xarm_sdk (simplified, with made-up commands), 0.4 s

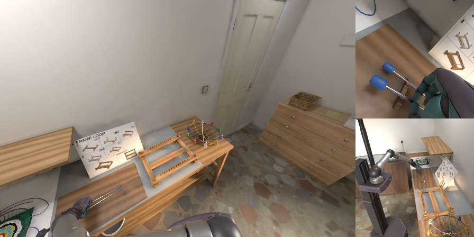R 347 624 39, 2 -5 -100, 93 36 0, 0, tips 17 38 106, 19 52 108, 7 44 64, -10 40 57, -21 40 52. Base. Camera 26 142 889, 78 -15 -60, -19 -98 0
arm.set_servo_cartesian([347.5, 623.7, 38.9, 179.9, 3.1, 111.1])
arm.set_gripper_position(0)
arm.move_thumb(17.2, 38.4, 105.5)
arm.move_index(19.1, 51.8, 108.0)
arm.move_middle(6.8, 44.2, 64.1)
arm.move_ring(-9.5, 40.3, 57.3)
arm.move_little(-21.3, 40.5, 51.9)
base.move(0.0, 0.0, 0.0)

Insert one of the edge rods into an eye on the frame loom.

arm.set_servo_cartesian([347.8, 623.8, 53.0, 179.9, 3.1, 111.1])
arm.move_thumb(20.4, 55.4, 95.0)
arm.move_index(23.1, 35.0, 95.7)
arm.move_middle(6.8, 45.2, 63.1)
arm.move_ring(-10.1, 43.0, 55.5)
arm.move_little(-20.9, 40.6, 51.5)
